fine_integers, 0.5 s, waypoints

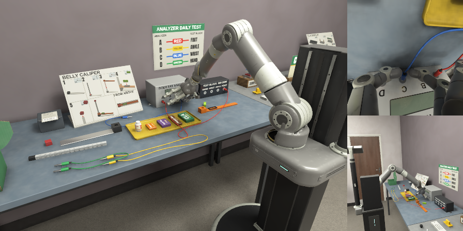R 108 -735 36, 22 -48 -85, 97 8 21, 14, tips 0 -19 158, 30 123 159, 0 18 160, -30 124 157. Base. Camera 809 471 604, -42 -79 -43, -88 47 -1
10792,-73496,3605,18179,18674,-2705,1359,0,-1930,15826,3034,12291,15861,0,1759,16035,-3034,12425,15717,0,0,0

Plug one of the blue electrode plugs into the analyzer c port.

10827,-73733,3584,18181,18678,-2711,0,0,-1704,15831,3034,12364,15738,0,726,15961,-3034,12436,15705,2,0,1
